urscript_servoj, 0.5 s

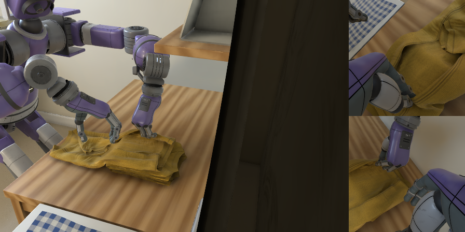R joints 101 65 -53 116 82 -72 10, 512 -208 163, 0 0 -100, 80 60 0, 56, tips 15 11 125, 21 82 125, 4 83 125, -12 83 122. L joints 124 9 -90 64 101 -78 -42, 568 -31 91, 4 36 -93, 10 93 36, 0, tips 12 -43 124, 21 -50 126, 2 -51 127, -13 -47 122. Torso joints 325. Base. Camera 942 -727 592, -33 81 -49, 92 39 3
servoj([1.7624, 1.1325, -0.9311, 2.0199, 1.4281, -1.2600, 0.1821]) # right
rq_move(105) # right
set_thumb([0.015, 0.011, 0.125]) # right
set_index([0.021, 0.082, 0.125]) # right
set_middle([0.004, 0.083, 0.125]) # right
set_ring([-0.012, 0.083, 0.122]) # right
servoj([2.1580, 0.1609, -1.5792, 1.1204, 1.7645, -1.3602, -0.7365]) # left
rq_move(255) # left
set_thumb([0.012, -0.043, 0.124]) # left
set_index([0.021, -0.050, 0.126]) # left
set_middle([0.002, -0.051, 0.127]) # left
set_ring([-0.013, -0.047, 0.122]) # left
set_torso([0.325])
set_base([0.000, 0.000, 0.0000])

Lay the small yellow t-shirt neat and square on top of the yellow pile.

servoj([1.7619, 1.1329, -0.9308, 2.0198, 1.4286, -1.2591, 0.1817]) # right
rq_move(104) # right
set_index([0.021, 0.083, 0.125]) # right
set_middle([0.004, 0.084, 0.125]) # right
set_ring([-0.012, 0.084, 0.122]) # right
servoj([2.1601, 0.0901, -1.6127, 1.0601, 1.7320, -1.3912, -0.7488]) # left
set_thumb([0.021, -0.079, 0.104]) # left
set_index([0.019, -0.027, 0.114]) # left
set_middle([0.005, -0.036, 0.119]) # left
set_ring([-0.013, -0.046, 0.122]) # left
set_base([0.000, 0.000, 0.0002])
